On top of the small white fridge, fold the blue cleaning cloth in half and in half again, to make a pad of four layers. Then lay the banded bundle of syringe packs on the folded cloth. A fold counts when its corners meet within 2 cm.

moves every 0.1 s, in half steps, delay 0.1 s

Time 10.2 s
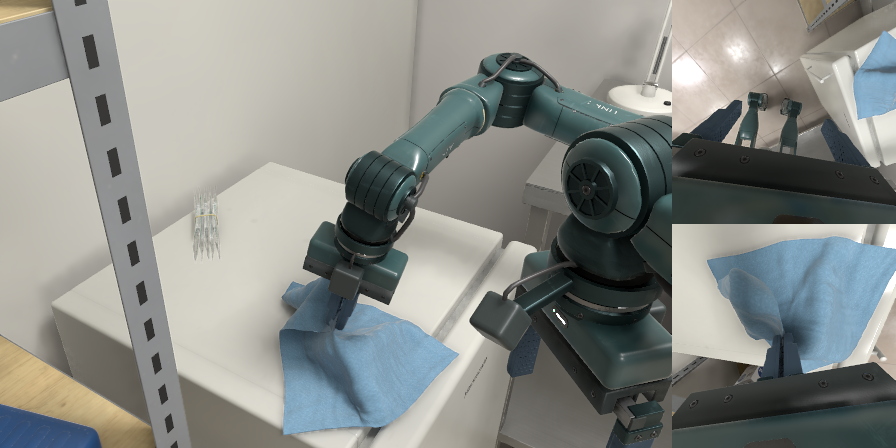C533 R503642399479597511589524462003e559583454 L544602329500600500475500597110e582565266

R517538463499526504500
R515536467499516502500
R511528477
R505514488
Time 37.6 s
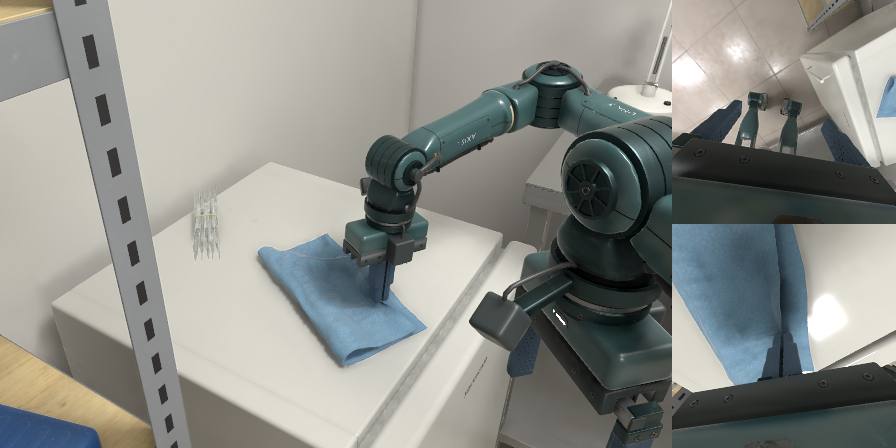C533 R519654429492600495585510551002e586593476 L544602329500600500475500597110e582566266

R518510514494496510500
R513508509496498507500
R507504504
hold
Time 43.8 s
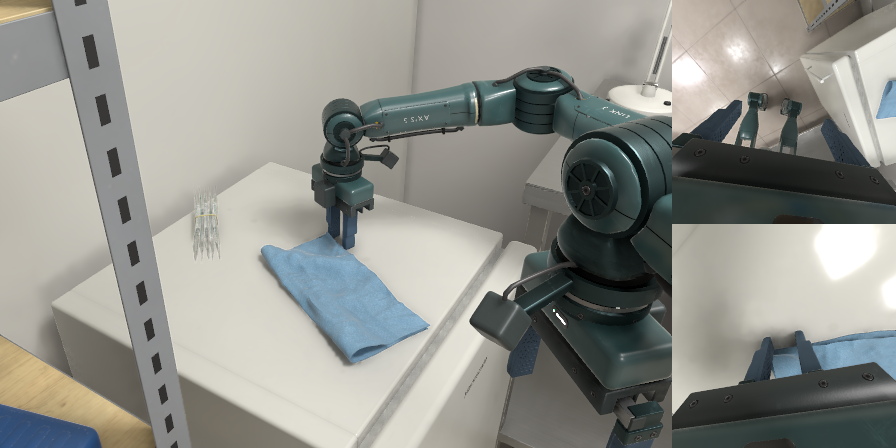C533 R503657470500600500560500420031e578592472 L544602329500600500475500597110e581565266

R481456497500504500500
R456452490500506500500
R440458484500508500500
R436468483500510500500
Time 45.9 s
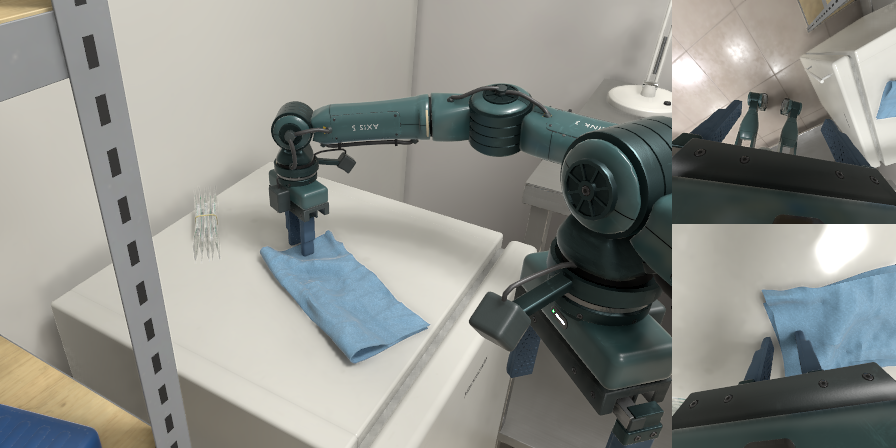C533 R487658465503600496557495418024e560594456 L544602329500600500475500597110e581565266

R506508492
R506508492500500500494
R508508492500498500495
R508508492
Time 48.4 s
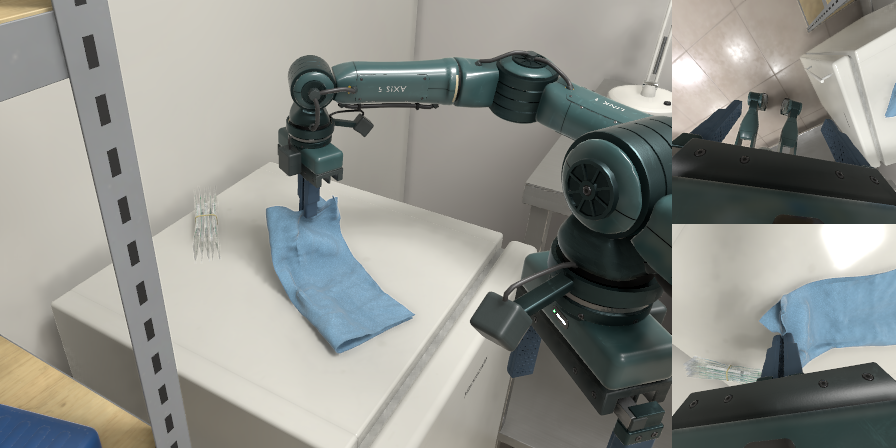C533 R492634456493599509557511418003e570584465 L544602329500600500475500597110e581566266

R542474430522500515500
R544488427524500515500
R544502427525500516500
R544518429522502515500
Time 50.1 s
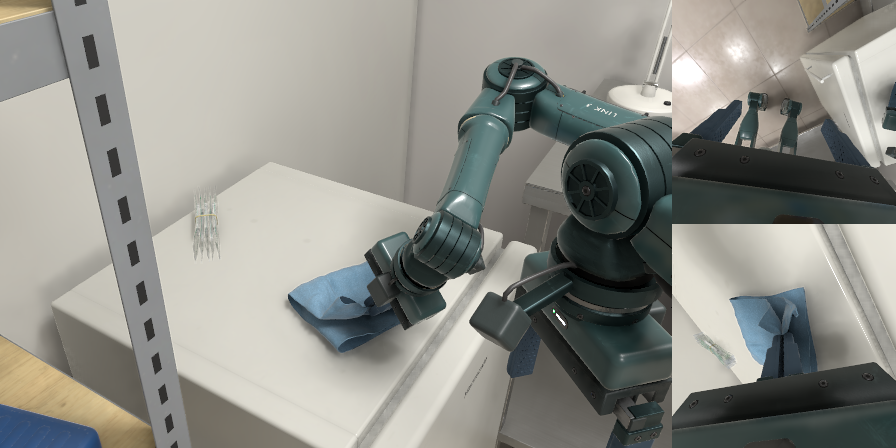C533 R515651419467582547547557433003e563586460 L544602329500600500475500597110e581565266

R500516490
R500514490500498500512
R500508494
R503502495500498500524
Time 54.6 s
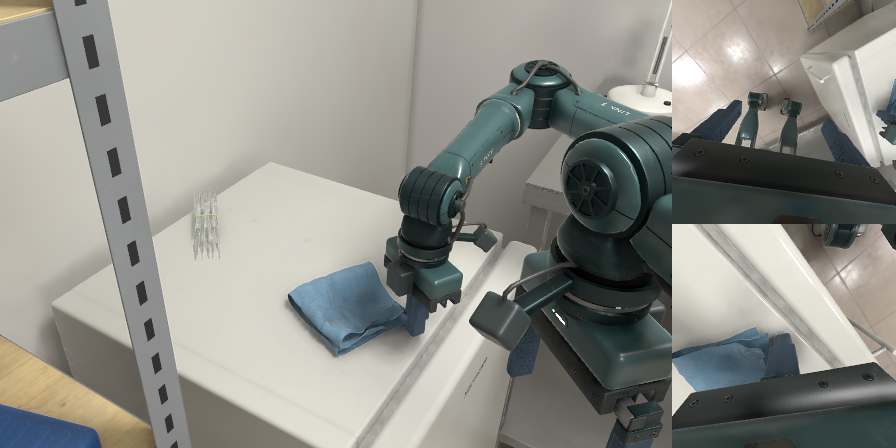C533 R530657412500600501548501412000e576591471 L544602329500600500475500597110e581565266

R500506516
R500500518
R499500521
R499500519
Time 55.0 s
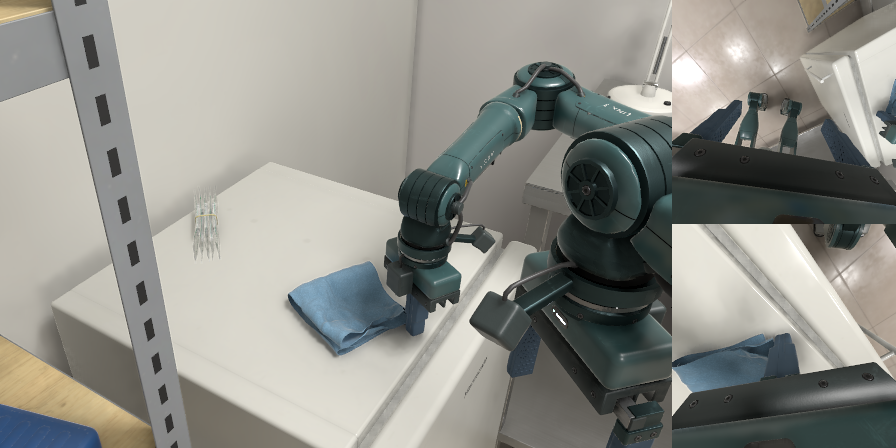C533 R530658416500600500548500412000e579591472 L544602329500600500475500597110e581566266

R500496516
R502484508
R500468502
R492456500500496500500
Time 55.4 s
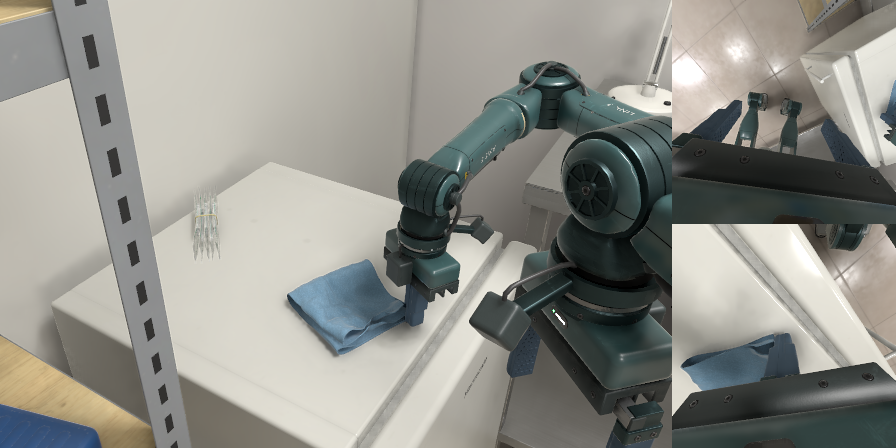C533 R530654418500600500548500412000e581591473 L544602329500600500475500597110e581566266

R479450505500490500500
R457456517500482498500
R439466530500476498500
R436474531500474500500
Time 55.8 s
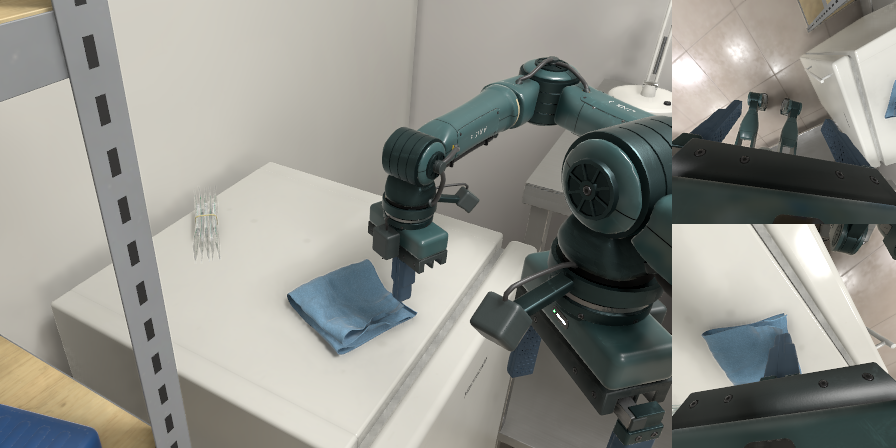C533 R521645422500600500559500419000e578589472 L544602329500600500475500597110e581566266

R443480529500476500500e477482483
R456486521500482502500e482484486
R470490514500488502500e487496491
R487496507e495502497
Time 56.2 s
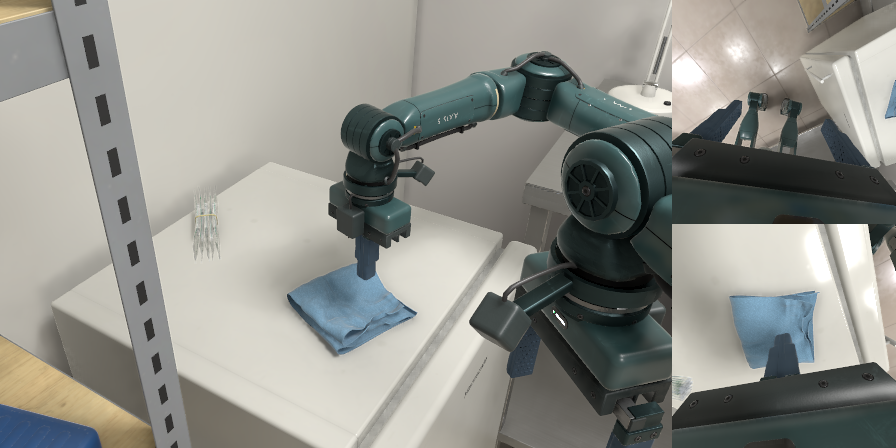C533 R511641427500600500570500428000e574587469 L544602329500600500475500597110e582566266

R497498503500498500500e498500499
R500500500e500500500
Re500500500
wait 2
R491500506503496503500
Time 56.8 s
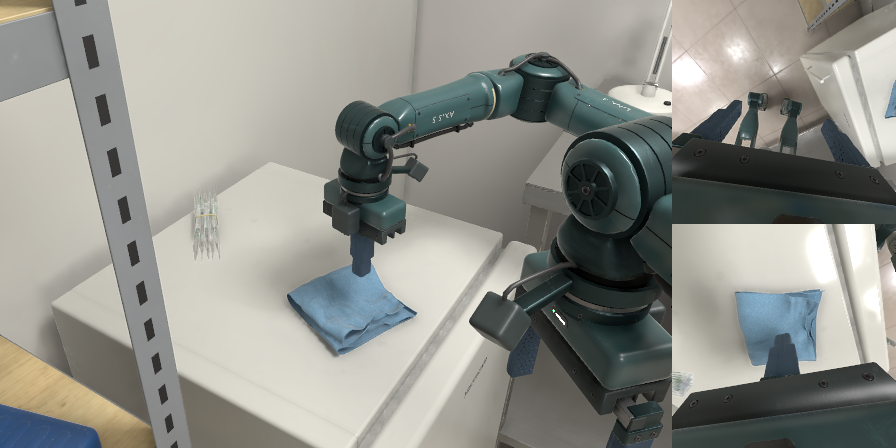C533 R511641427500600500570500429000e574587469 L544602329500600500475500597110e581565266

R482500517508490506500
R469502526510484508500
R461502534513480511500
R456500540516478513500
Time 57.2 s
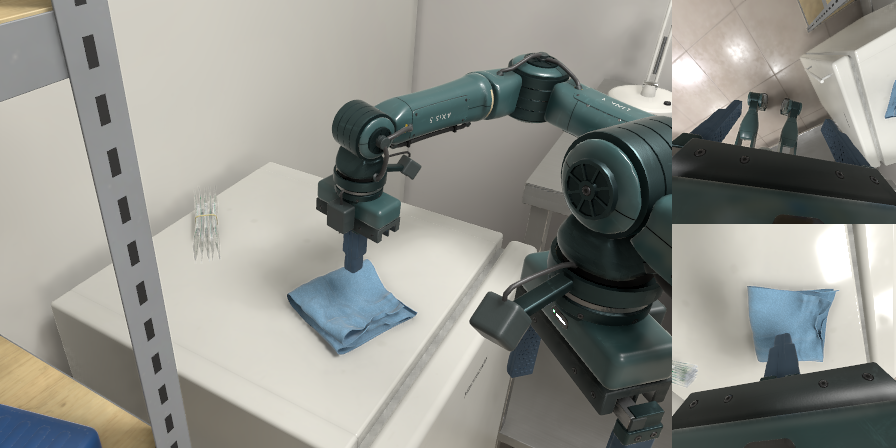C533 R506641431495600505576507436000e573587468 L544602329500600500475500597110e581565266

R453500543518476514500
R451500543518474514500
R451500543518474514500
R451500543516474515500
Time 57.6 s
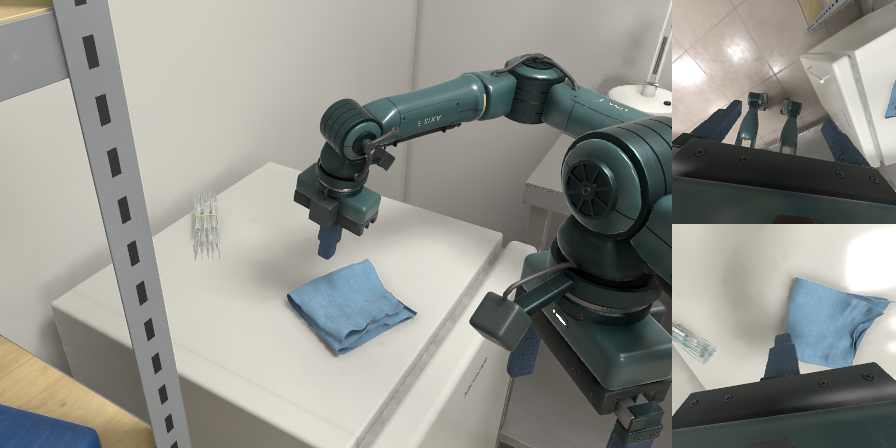C533 R495641441483597516585523453000e571587467 L544602329500600500475500597110e581565266

R451500541516474515500
R451500541518476514500
R449500542518474514500e497496497
R451500541516474515500
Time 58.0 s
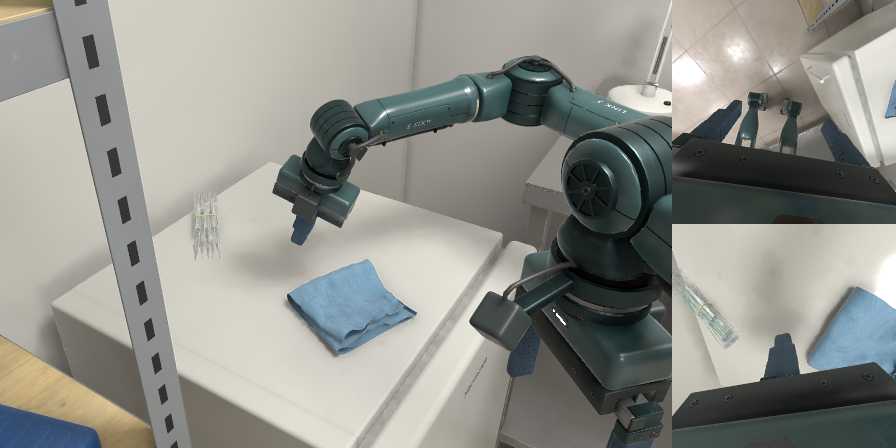C533 R484641450469592523590537474000e570587466 L544602329500600500475500597110e581566266

R451496541516474515500
R451498541518476514500
R451500541518476514500
R450500539516474515500
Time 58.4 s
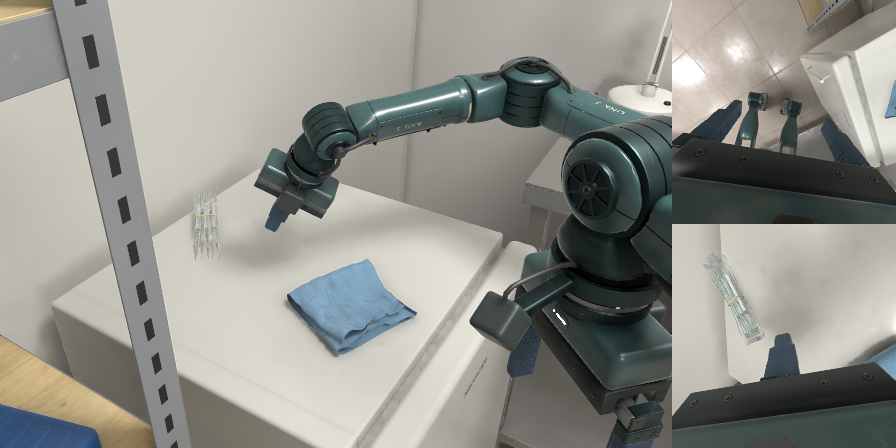C533 R473641459455585527588548498000e570588466 L544602329500600500475500597110e582566266

R450498539516474515500
R452496539516474515500
R452496537516474515500
R452498537518476514500
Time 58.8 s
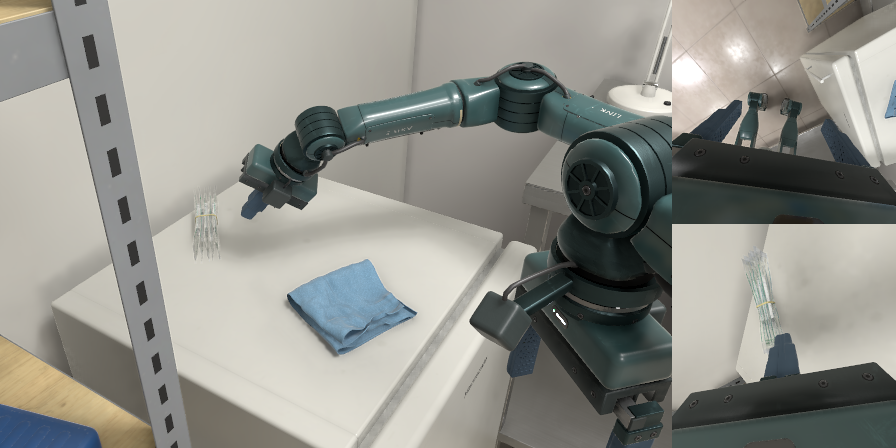C533 R462641468441576526580556521000e568590465 L544602329500600500475500597110e582566266

R452498539518476514500
R455500536516476513500
R460500531513478511500
R470498522509484510500
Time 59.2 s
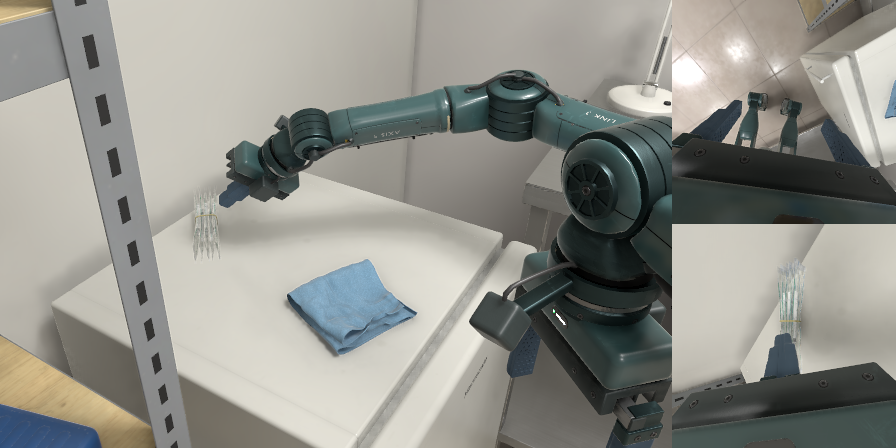C533 R452641476429567523569559542000e565593462 L544602329500600500475500597110e582566266

R481498515506490507500
R492500508505496503500
R497500503502498501500
hold
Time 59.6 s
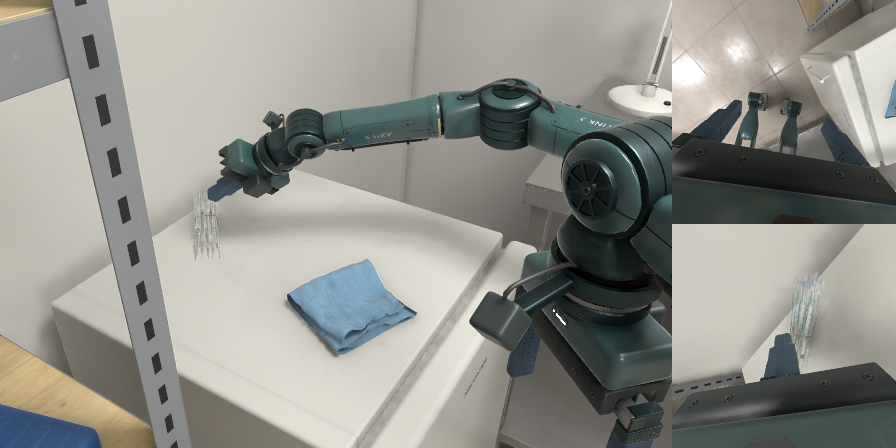C533 R448640478425562521563560549000e564594461 L544602329500600500475500597110e581566266

R500500500
R500502500500502500500
R492506502498506500500
R483510504496510499500
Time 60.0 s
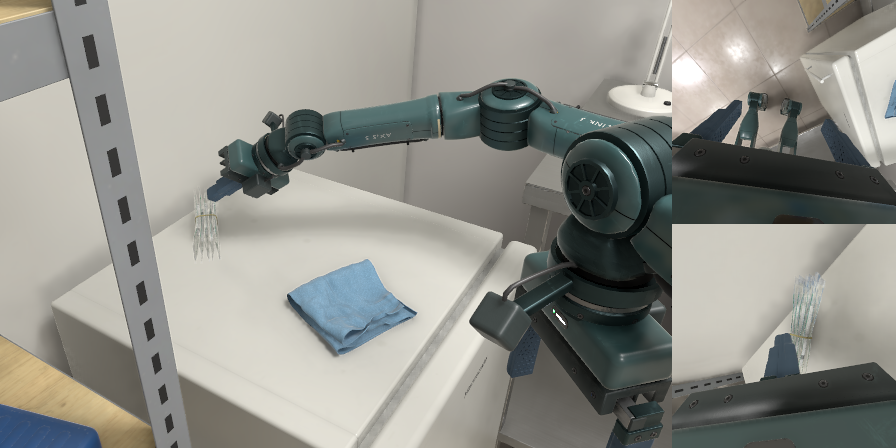C533 R448641479425562522564560548000e563594460 L544602329500600500475500597110e582566266

R473518509494516500500
R470524512494520500500
R471528509494518501500
R479532507497512503500
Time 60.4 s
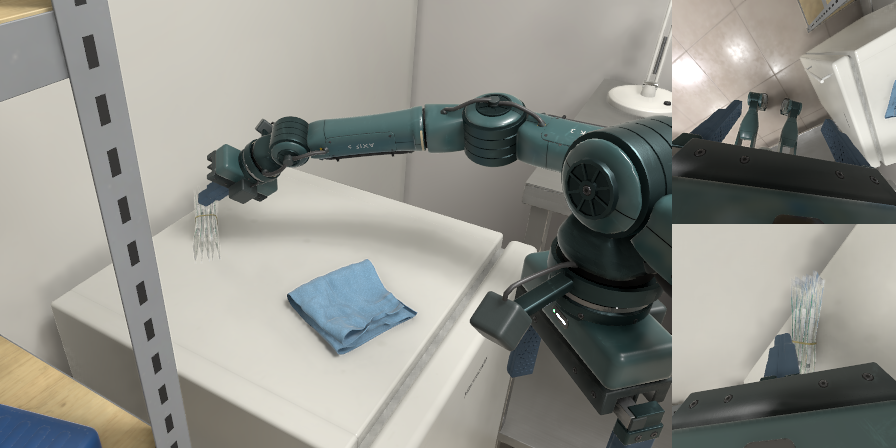C533 R442645481428564528569562538000e553599447 L544602329500600500475500597110e582566266

R491532504501506504500
R498528500
R502516501500502500500
R506508499497502497500
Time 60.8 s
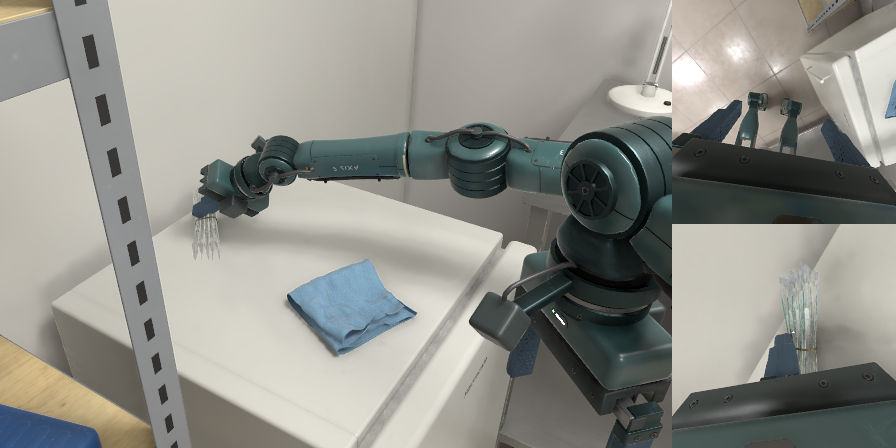C533 R440651481428562530569563534000e550604442 L544602329500600500475500597110e582566266

R514506499496500491500
R518504500494500485500
R524504496493500481500
R529504491492500477500
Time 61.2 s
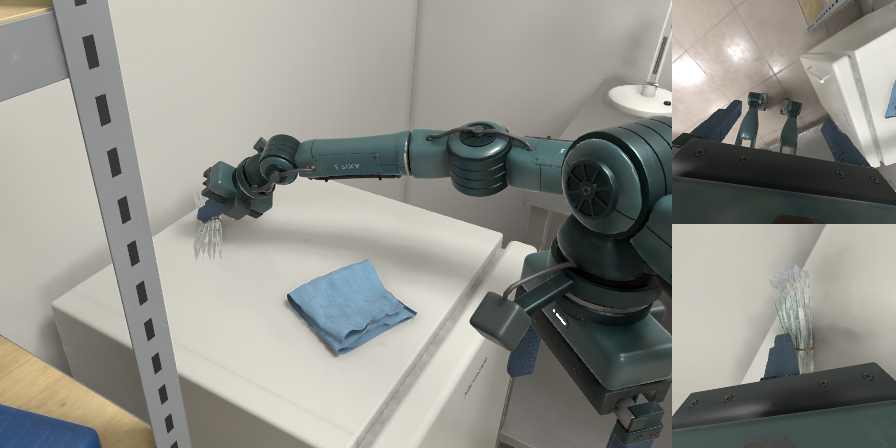C533 R443652481433569528574559532000e551602443 L544602329500600500475500597110e582566266

R538504495489500474500
R544504493486500470500
R549504492488500468500
R552504487488500468500
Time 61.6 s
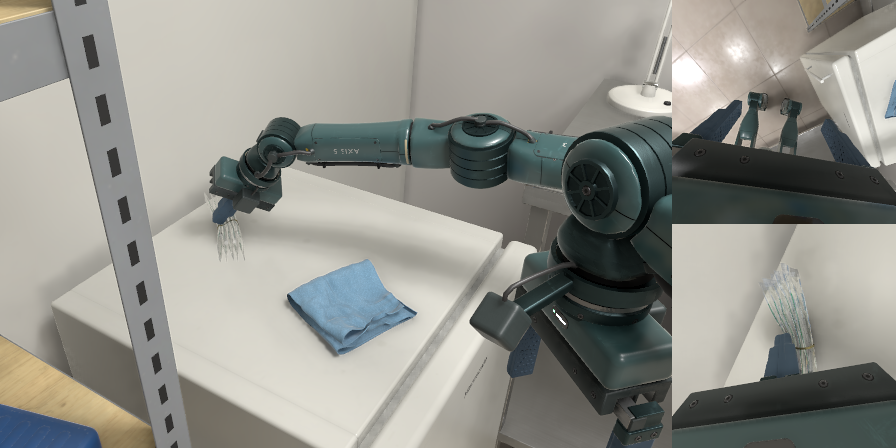C533 R452653479449583522585545528000e551599443 L544602329500600500475500597110e582566266

R553504489486500468500
R549504490487500472500
R543504489490500478500
R538504495493500481500
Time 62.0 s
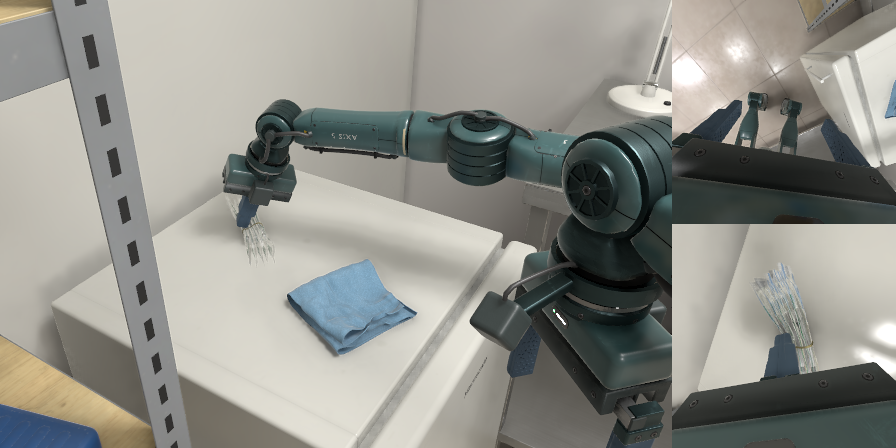C533 R463653477468594514593528524000e551597443 L544602329500600500475500597110e581566266

R528504495494500485500
R519500495495500489510
R512484497
R504468501500502498527
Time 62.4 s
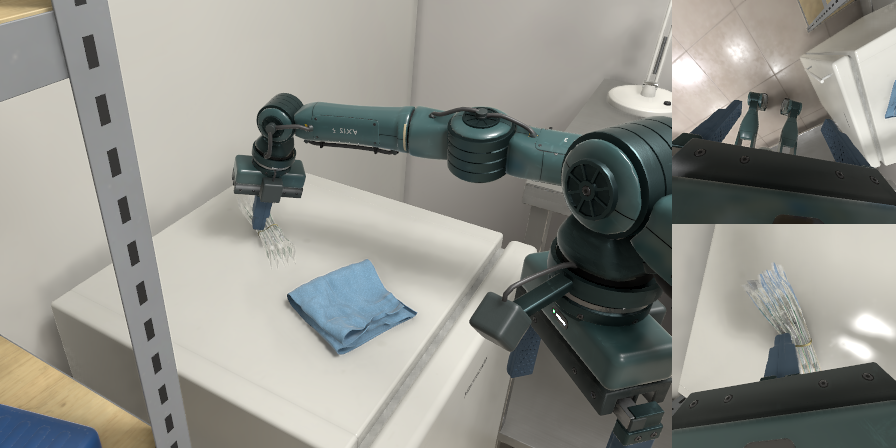C533 R468653476478597510595519524000e551596443 L544602329500600500475500597110e581566266

R504456499505502497500
R504456493513502495540
R508464492521502493537
R510474489526504489540
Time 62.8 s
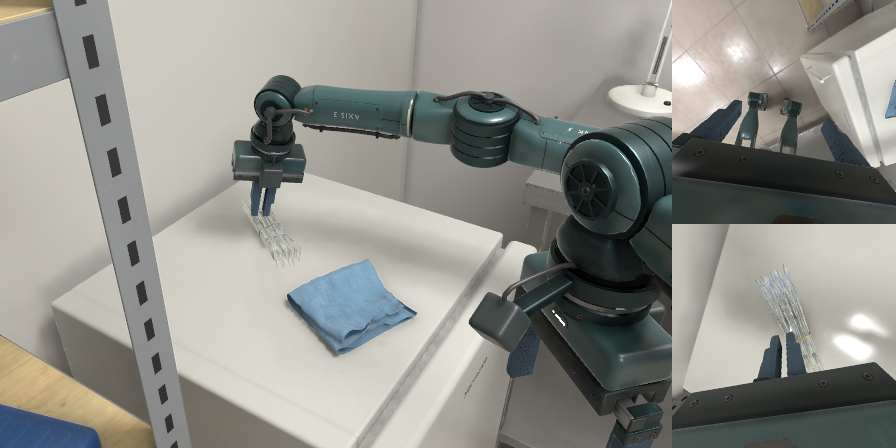C533 R469644475481597517596515523017e553590446 L544602329500600500475500597110e581566266

R509480485528504489500
R509482485526502489527
R508486492518502491500
R505492495511502495500
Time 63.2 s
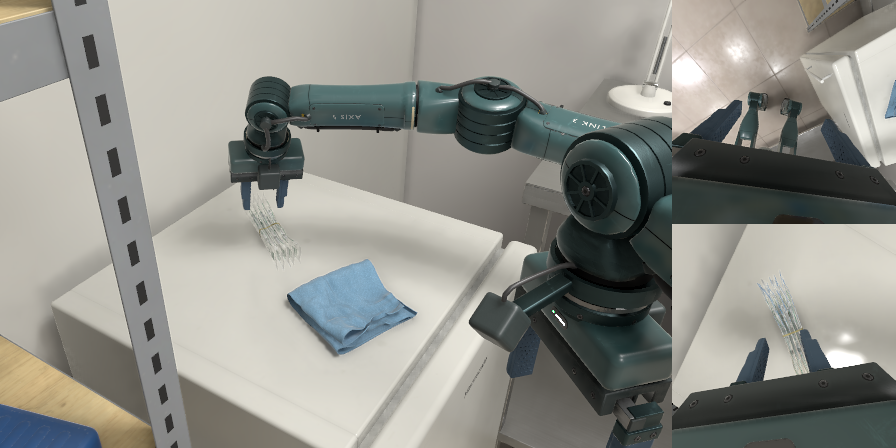C533 R471640473489593536597502523053e552587445 L544602329500600500475500597110e581566266

R501496496506502499500
hold
hold
hold
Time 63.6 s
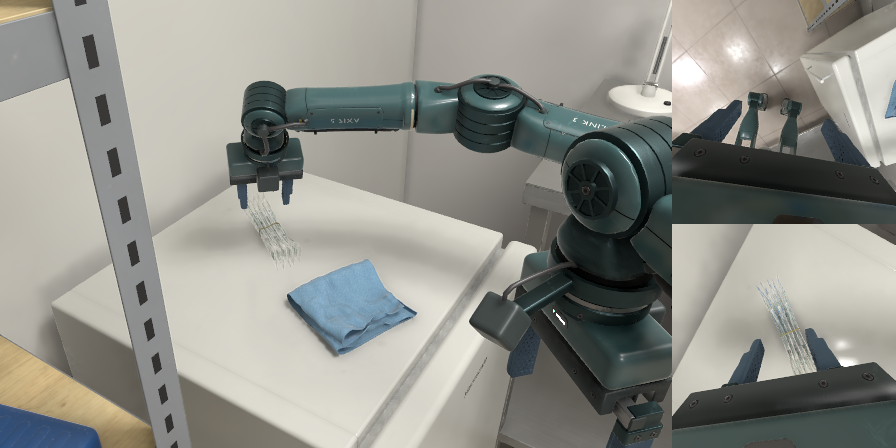C533 R472639472491591540598500522058e552587445 L544602329500600500475500597110e582566266

R502508500498496499500
R504514501493492498500
R504522501488488495500
R504530501484482496500
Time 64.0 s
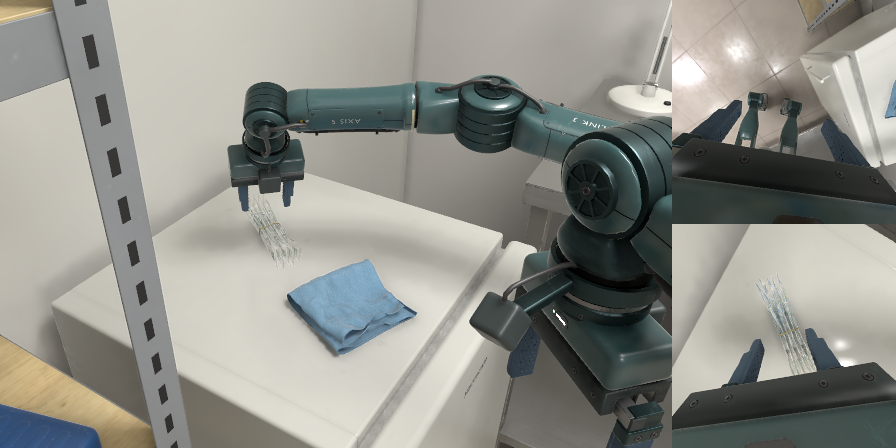C533 R472641472491593536597500526058e552588446 L544602329500600500475500597110e582566266

R507540502484480496500
R507546504484482496500
R503548503489488497500
R499546504493494498500
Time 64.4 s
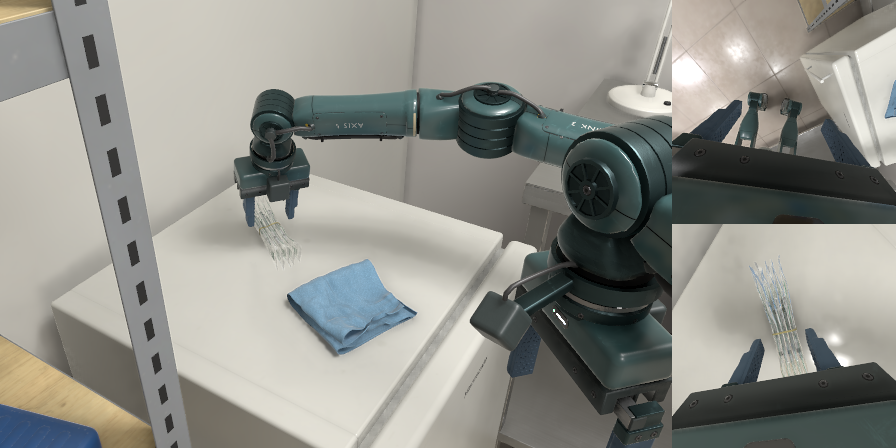C533 R474650472490597524592500539058e553593447 L544602329500600500475500597110e582566266

R499538504
R499528504500500500485
R499516504
R498508500
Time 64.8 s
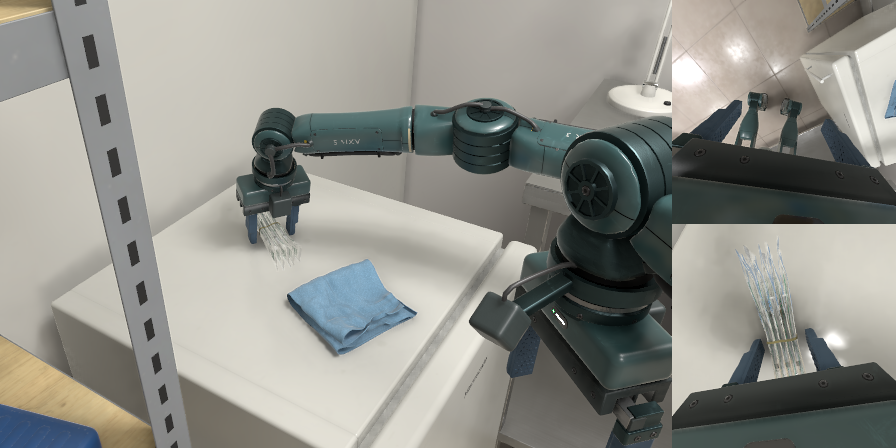C533 R474657474491597522592500540049e552596445 L544602329500600500475500597110e582566266

R496508499500498500483
hold
R498508499
hold
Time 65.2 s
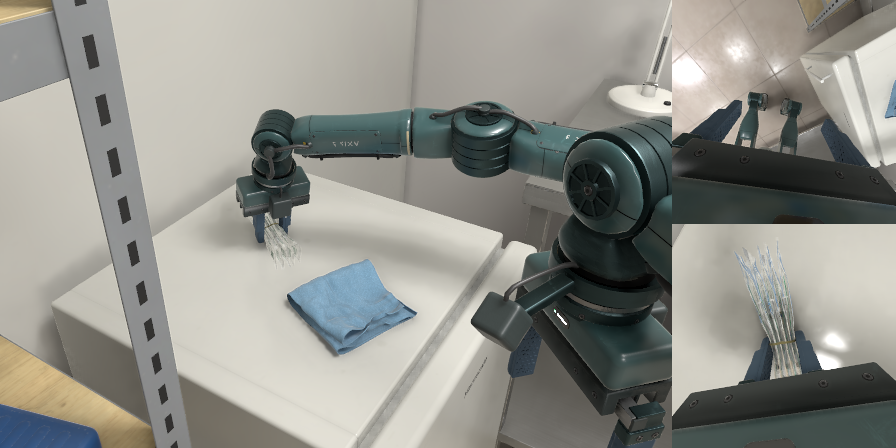C533 R473657473490597522591500541029e551596445 L544602329500600500475500597110e581566266

hold
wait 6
R500502500
R500490498
R500470498500500500497
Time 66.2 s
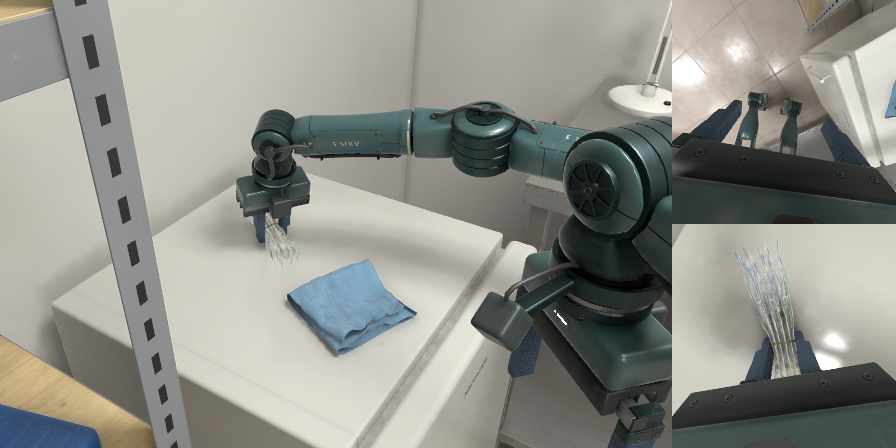C533 R473657473491597522591500541028e552596445 L544602329500600500475500597110e581566266

R501448498500500500496
R503440497500502500509
R503440497
R501446498500500500500
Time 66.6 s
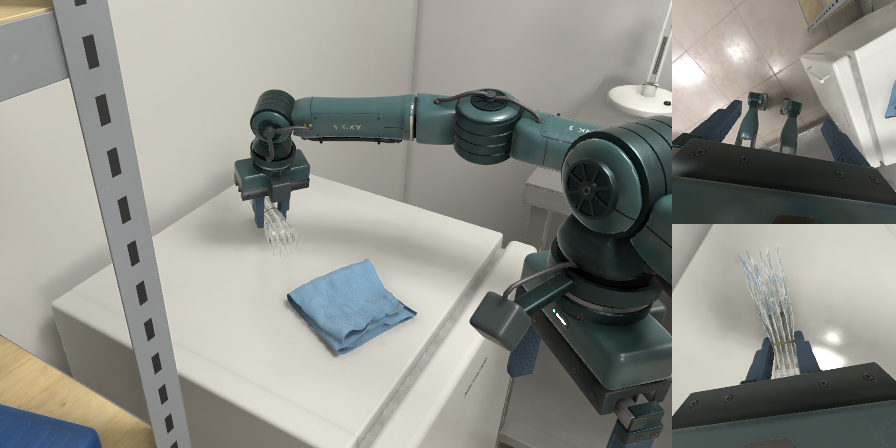C533 R474646473490597522592500540028e553590447 L544602329500600500475500597110e582566266

R501460498
R501478498500500500497
R500490498500500500496
hold
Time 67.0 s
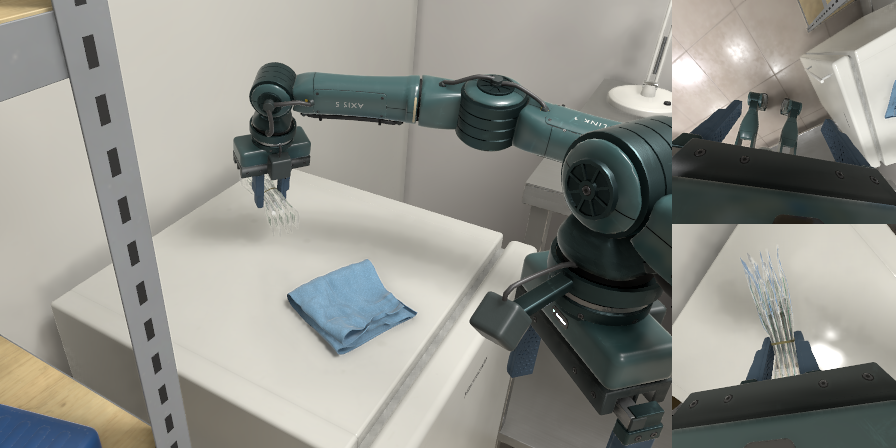C533 R474639472490597522592500540024e553587447 L544602329500600500475500597110e582566266

R500500500500500500497
hold
R500500500500500500497
hold
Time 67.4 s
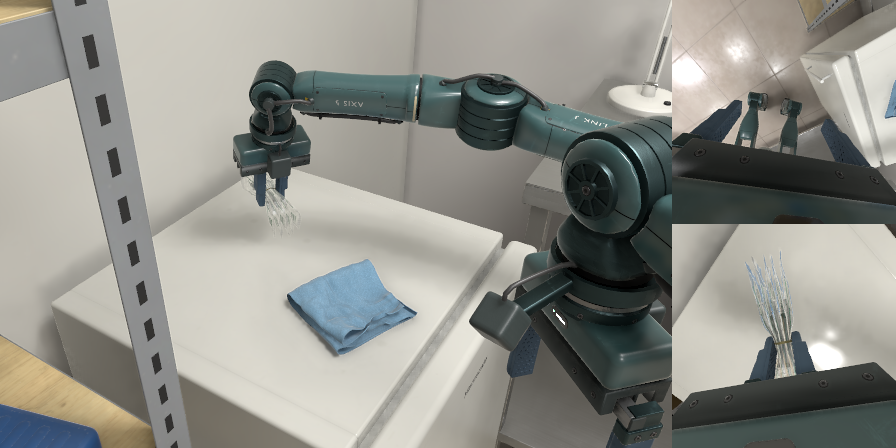C533 R474639472490597522592500540019e553587447 L544602329500600500475500597110e582566266

hold
hold
hold
R504500493500506500500e503492505
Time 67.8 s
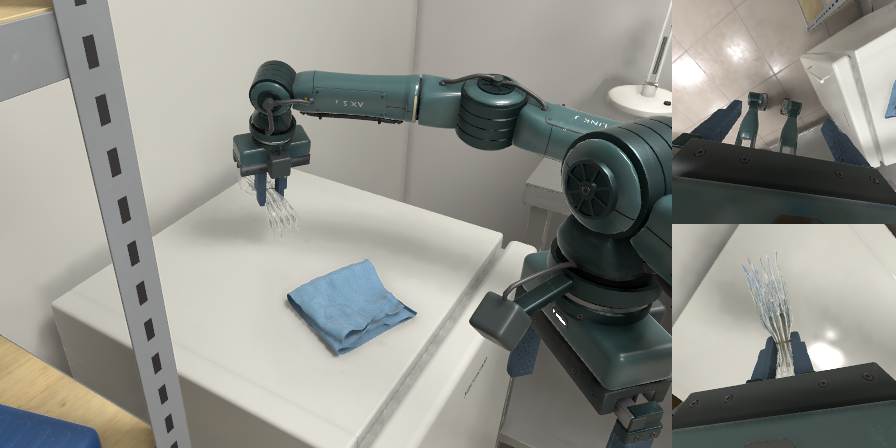C533 R474638472490597522592500540019e553587447 L544602329500600500475500597110e582566266

R511500485500512500500e510488514
R519498477500520500497
R523500469500526500496
R526500465500530500500
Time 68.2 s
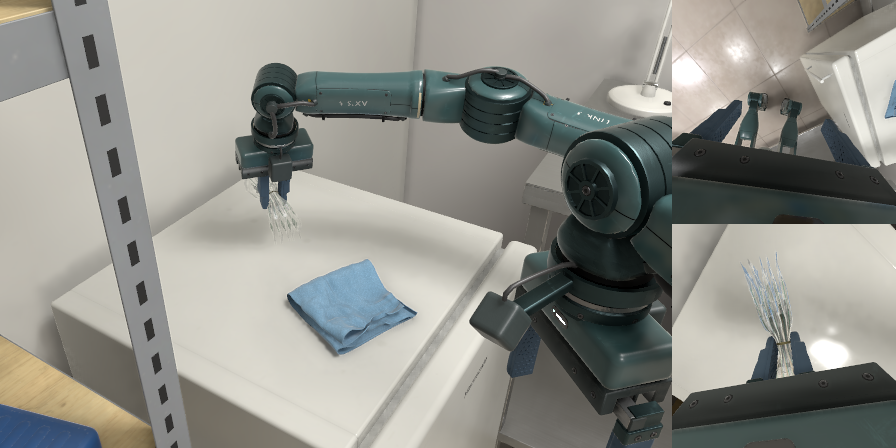C533 R477638468493597523596500529016e556585451 L544602329500600500475500597110e581566266

R530500462500532500500
R529498460500534500500
R529498460498534500500
R529498458498534500500
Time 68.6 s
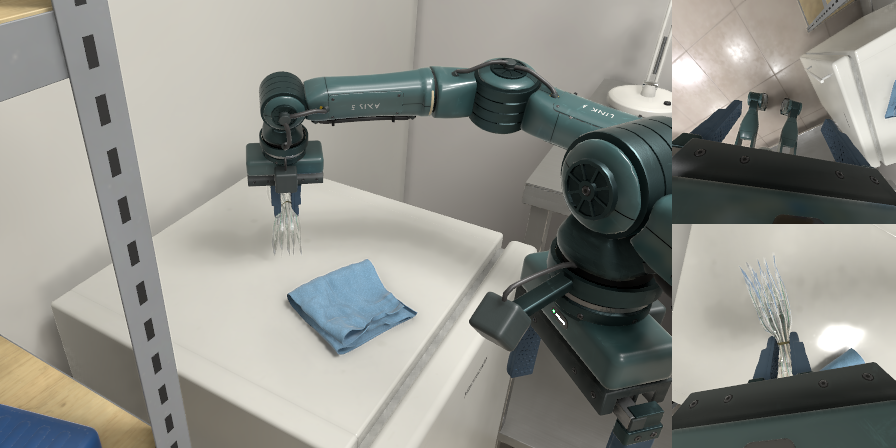C533 R483638460499597525600500505016e559584454 L544602329500600500475500597110e581566266

R531498459500534500500
R531500459500534498500
R529500458500532498500
R529500458500532500500
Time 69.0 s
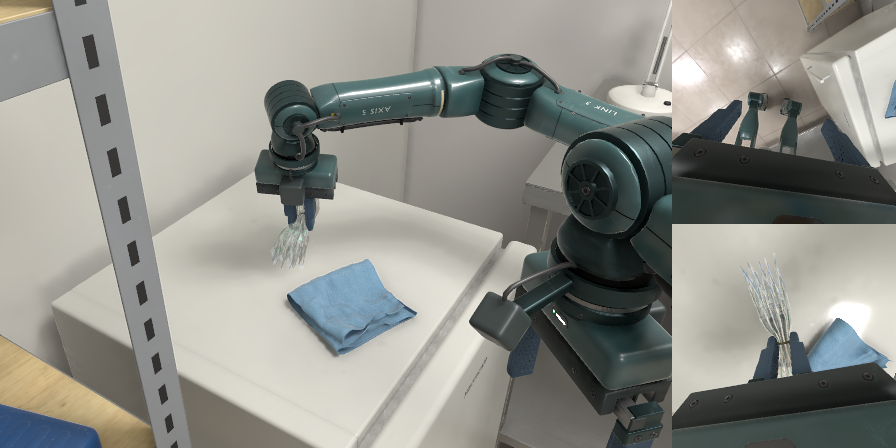C533 R490638451505597524598500479016e560583456 L544602329500600500475500597110e581566266

R529498458498534500500
R529498460498534500500
R529500460500534500500
R529500460500534500500e500494500
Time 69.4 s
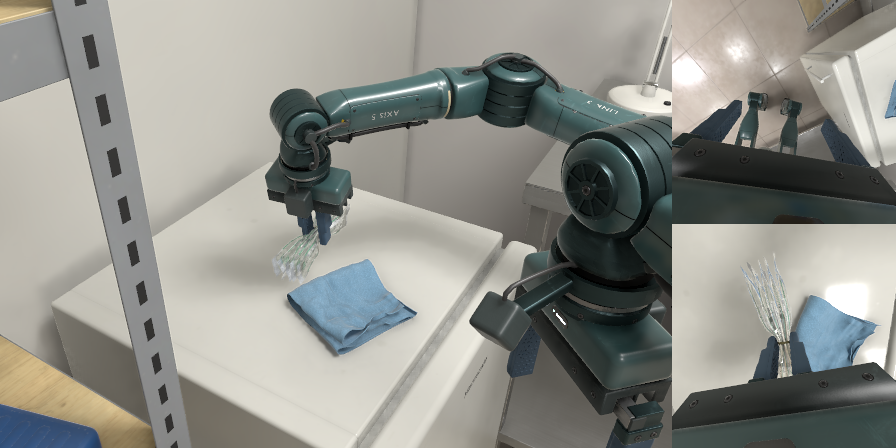C533 R496638441511597522590500455016e561583456 L544602329500600500475500597110e581566266

R529498458500532500500e502492500
R531498457500532498500e502494500
R529500458498534499500
R529504458498534500500
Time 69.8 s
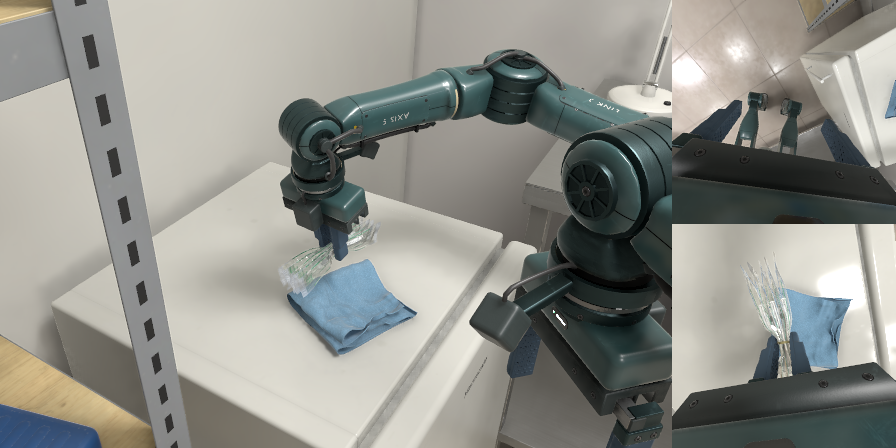C533 R503638432516597519576500435016e561582456 L544602329500600500475500597110e581566266

R529512460500532500500
R522532466500526500500
R515552476500518500500
R508558490500510498500
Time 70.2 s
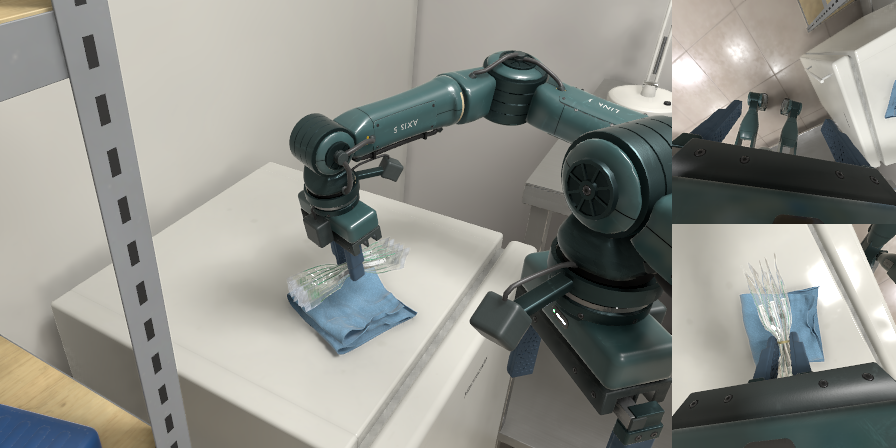C533 R508643424519597515560500420016e561584457 L544602329500600500475500597110e581566266

R501552498
R500544500
R498534500
R498520500
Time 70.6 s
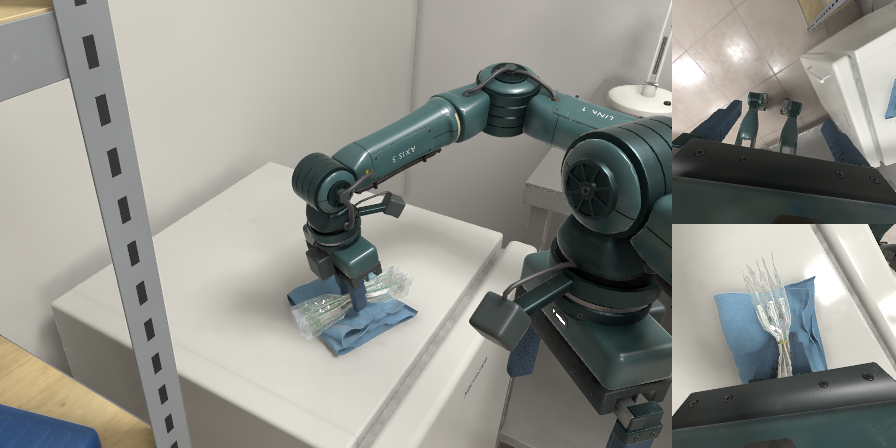C533 R509654423521597514557500418016e560587456 L544602329500600500475500597110e581566266

R500506500
hold
hold
R500500500500500502497
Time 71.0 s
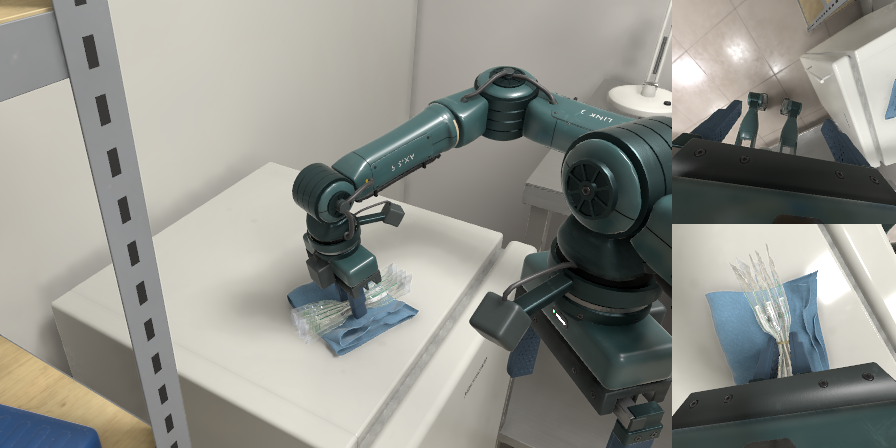C533 R509655423520597514558500418016e560588456 L544602329500600500475500597110e581566266

R500500500500500500496
R500500500500500500510
R500500500500500500509
hold
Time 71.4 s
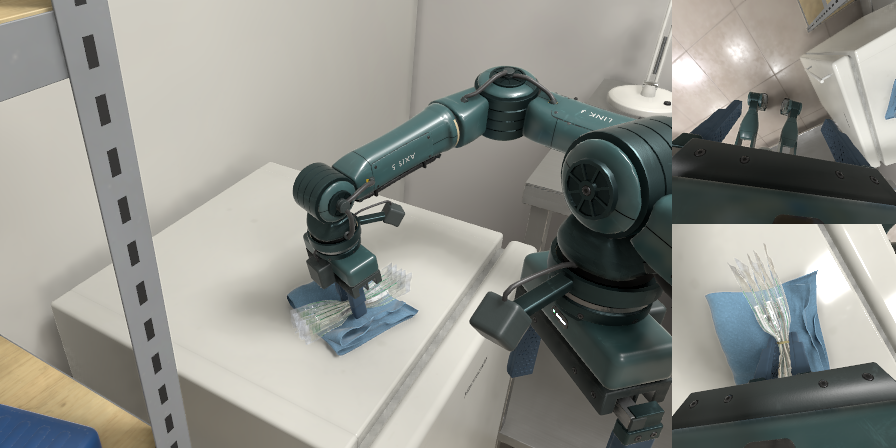C533 R509655423520597514558500418024e560588456 L544602329500600500475500597110e581566266

hold
R500498500500500500514
hold
R498492499500500500522
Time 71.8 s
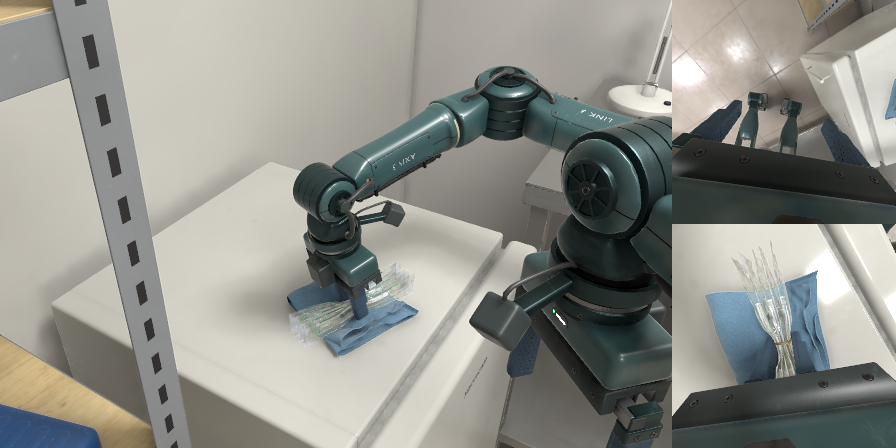C533 R509655423520597514558500418026e560588456 L544602329500600500475500597110e581566266

R495482497
R495470495498500500509
R492458494499500502500
R494448493499500502504
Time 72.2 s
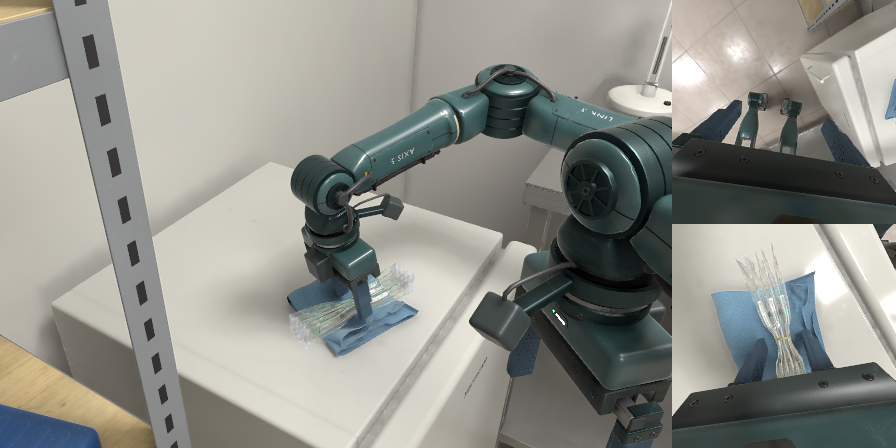C533 R508650422519597513558500418049e560586456 L544602329500600500475500597110e581566266

R504438491497500505500e510474506
R518430491495500505504
R532426494496500507500
R538428495496500507500
